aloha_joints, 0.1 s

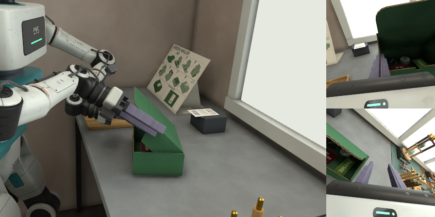R joints 72 57 -88 135 14 -82 51, 528 -209 177, 87 -4 -50, 26 -82 52, 52. L joints 63 20 -115 114 -25 -104 112, 502 59 97, 99 2 -16, 2 -100 2, 2. Torso joints 356. Base. Camera 473 -989 536, 8 93 -35, 99 -6 8
[1.103, 0.348, -2.007, 1.997, -0.430, -1.809, 1.948, 0.01, 1.255, 0.988, -1.535, 2.363, 0.236, -1.424, 0.890, 0.41, 0.356, 0.000, 0.000, 0.000]

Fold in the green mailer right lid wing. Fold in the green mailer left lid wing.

[1.102, 0.350, -2.007, 1.998, -0.432, -1.809, 1.953, 0.00, 1.399, 1.000, -1.392, 2.260, 0.737, -1.348, 0.475, 0.50, 0.356, 0.000, 0.000, 0.000]
